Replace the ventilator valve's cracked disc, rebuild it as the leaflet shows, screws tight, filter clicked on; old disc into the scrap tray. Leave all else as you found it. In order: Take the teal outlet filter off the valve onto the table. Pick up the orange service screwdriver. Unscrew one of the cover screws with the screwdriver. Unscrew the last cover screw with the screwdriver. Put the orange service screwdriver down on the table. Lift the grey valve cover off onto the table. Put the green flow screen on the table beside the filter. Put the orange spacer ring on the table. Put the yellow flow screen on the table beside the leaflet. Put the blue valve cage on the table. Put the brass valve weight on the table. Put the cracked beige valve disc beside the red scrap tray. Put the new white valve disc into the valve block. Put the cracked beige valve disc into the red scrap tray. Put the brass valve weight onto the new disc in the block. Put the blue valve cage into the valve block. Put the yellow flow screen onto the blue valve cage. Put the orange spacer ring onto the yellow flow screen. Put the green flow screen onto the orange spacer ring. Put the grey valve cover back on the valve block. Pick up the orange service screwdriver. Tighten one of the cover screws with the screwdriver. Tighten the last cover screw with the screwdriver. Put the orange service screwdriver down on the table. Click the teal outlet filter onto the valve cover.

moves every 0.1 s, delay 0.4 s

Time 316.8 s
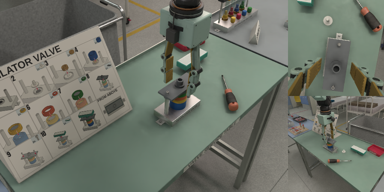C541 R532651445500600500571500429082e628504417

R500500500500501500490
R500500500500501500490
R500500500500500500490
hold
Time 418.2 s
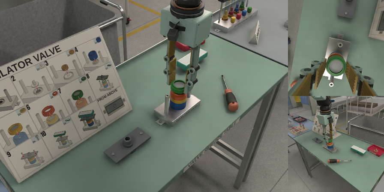C541 R532651445500600500424500565055e628503417

R500506500
hold
hold
R500501500500499500519
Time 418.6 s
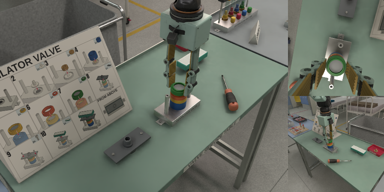C541 R532655445500600500424500565055e627505417

hold
hold
hold
hold
hold
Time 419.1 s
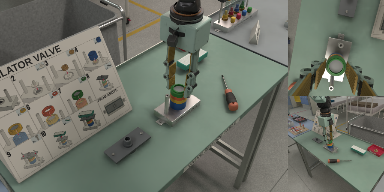C541 R532655445500600500424500564056e626506417

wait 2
R500492500
R499485499500500500508
R494479494500501500500
R486481486
